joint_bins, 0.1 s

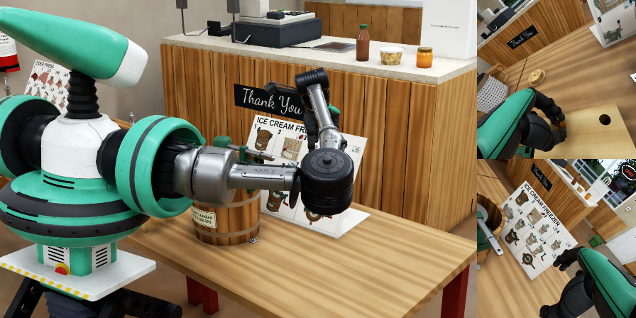R joints 82 76 -56 113 -102 72 -157, 521 -301 333, 5 2 -100, 98 21 5, 71, tips 14 4 124, 24 89 126, 6 90 126, -10 41 67, -21 39 59. L joints 55 70 -68 109 39 -50 62, 524 298 67, 2 -7 -100, -99 -13 -1, 12, tips 15 -33 125, 24 -59 126, 6 -60 126, -10 -40 66, -22 -39 60. Torso joints 230. Base. Camera -757 -897 846, 78 51 -36, 53 -85 -4

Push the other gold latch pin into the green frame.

128 128 128 128 128 128 128 187 128 128 128 128 128 128 128 128 128 128 128 128 128 128 128 128 128 128 128 128 128 128 0 128 128 128 128 129 128 128 128 128 128 128 128 128 128 128 128 128 128 128
